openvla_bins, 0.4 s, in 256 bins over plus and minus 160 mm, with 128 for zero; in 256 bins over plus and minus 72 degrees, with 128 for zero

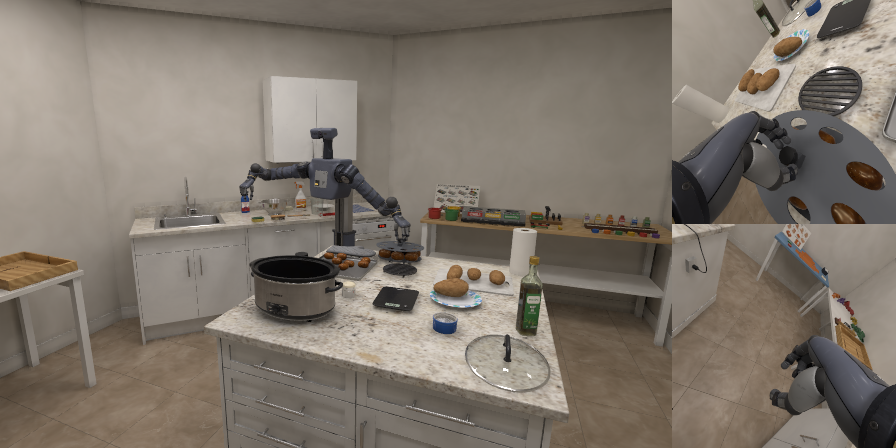R -593 -171 2658, 0 97 23, -50 20 -84, 22, tips 15 21 124, 15 73 126, 7 43 74, -10 40 66, -21 39 59. L 370 86 2261, 0 98 22, -54 -19 82, 32, tips 15 -23 124, 23 -70 125, 6 -70 125, -10 -40 65, -22 -39 59. Base. Camera 715, 0 -97 -22

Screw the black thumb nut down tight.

128 128 128 128 128 128 58 128 128 128 128 128 128 128 128 128 128 128 128 128 128 128 128 127 128 128 64 113 28 127 120 128 129 136 128 128 137 128 128 128 128 128 128 128 128 128 128
